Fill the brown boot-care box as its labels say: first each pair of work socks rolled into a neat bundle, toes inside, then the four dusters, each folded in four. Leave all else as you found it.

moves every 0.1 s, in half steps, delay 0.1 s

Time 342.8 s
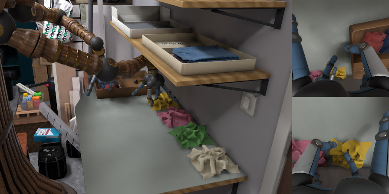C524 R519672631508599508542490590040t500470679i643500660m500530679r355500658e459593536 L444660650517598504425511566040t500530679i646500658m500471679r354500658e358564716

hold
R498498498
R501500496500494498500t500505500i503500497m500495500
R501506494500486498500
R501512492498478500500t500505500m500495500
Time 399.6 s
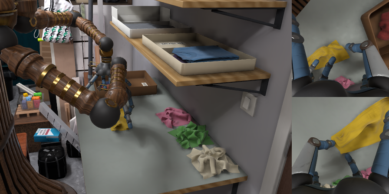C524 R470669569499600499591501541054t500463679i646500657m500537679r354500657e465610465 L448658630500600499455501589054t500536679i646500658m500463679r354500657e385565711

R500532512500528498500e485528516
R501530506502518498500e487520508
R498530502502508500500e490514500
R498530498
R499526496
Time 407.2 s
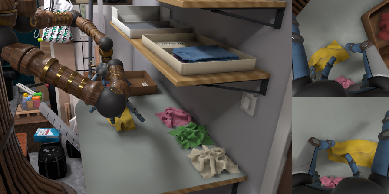C524 R466672571500600500528500596054t500463679i646500657m500536679r354500658e471600467 L448658630500600499455501589054t500536679i646500658m500463679r354500657e385566711

R500502500500466500500
R500502502502466500500
R500502502502466500500
R502504500500466500500e509480507
R502506502500468500500
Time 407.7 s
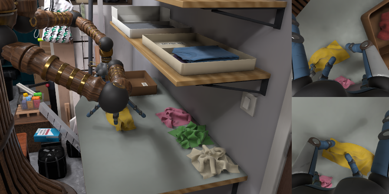C524 R466673572500600500495500600054t500463679i646500657m500536679r354500658e473596468 L448658630500600499455501589054t500536679i646500658m500463679r354500657e385565711

R500506502500470500500
R500506500500472500500
R500506500500472500500
R498508498500480500500
R498512498500490500500
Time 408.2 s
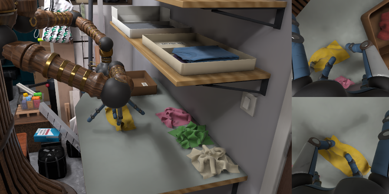C524 R467675573500600499465500594054t500463679i646500657m500536679r354500658e475592470 L448658630500600499455501589054t500536679i646500658m500463679r354500657e385565711

R498516498
R498518498
R498520498
R498522498
R498516498
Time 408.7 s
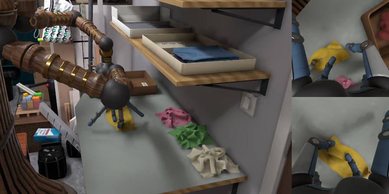C524 R467680572500600499461501592053t500463679i646500657m500536679r354500658e474594470 L448658630500600499455501589054t500536679i646500658m500463679r354500657e385565711

hold
hold
Rt500501500
Rt500504500m500496500
hold
Rt500504500
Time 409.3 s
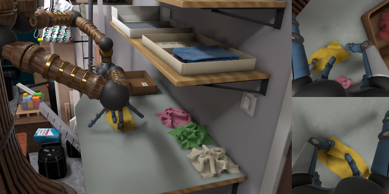C524 R467681573500600499461500592052t500464679i646500657m500536678r354500658e474595470 L448658630500600499455501589054t500536679i646500658m500463679r354500657e385565711

Rt500504500m500496500
Rt500504501
Rt500504501m500496501
Rt500499500
R498506500502500500500m500496501
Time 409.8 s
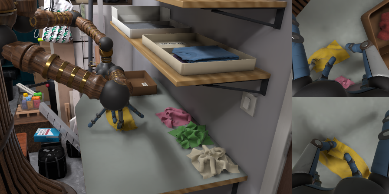C524 R467681572500600499461501592042t500470679i646500657m500532678r354500658e474595470 L448658630500600499455501589054t500536679i646500658m500463679r354500657e385565711

Rm500495500
Rm500495500
Rt500509497i498500502m499489495r501500501
Rt500520491i495500505m499475485r504500504
R499506496t500528484i493500506m500464475r508500507
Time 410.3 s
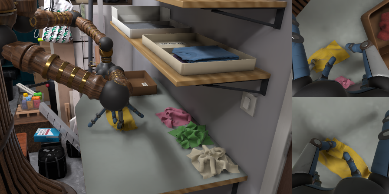C524 R467681573500600500461500592037t500469678i646500658m500525678r354500658e474595470 L448658630500600499455501589054t500536679i646500658m500463679r354500657e385565711

R498502498t500522487i492500507m500471480r509500508
Rt500511493i492500506m500485490r508500507
Rt500510494i492500506r509500506
Rt500512493i492500506m500484490r507500505
Rt500516492i492500505m500482490
